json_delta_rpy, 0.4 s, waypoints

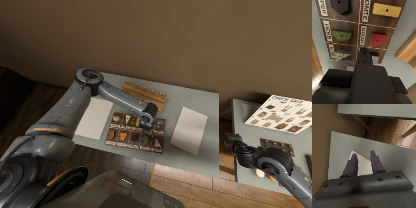R 409 -373 215, 49 -17 -86, -77 -54 -34, 36. L 294 102 115, 0 0 -100, 98 18 0, 3. Base. Head 22 69. Camera 212 21 865, 34 13 -93, 37 -93 0

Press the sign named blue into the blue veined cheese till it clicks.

{"right": {"position": {"x": -0.2, "y": -0.2, "z": -0.1}}, "left": {"position": {"x": -63.1, "y": -77.5, "z": -0.1}, "rotation": {"roll": -0.1, "pitch": 0.2, "yaw": 2.7}, "grip": 0.00}, "base": {"forward": -0.1, "left": 0.0, "turn_left": 0.0}}
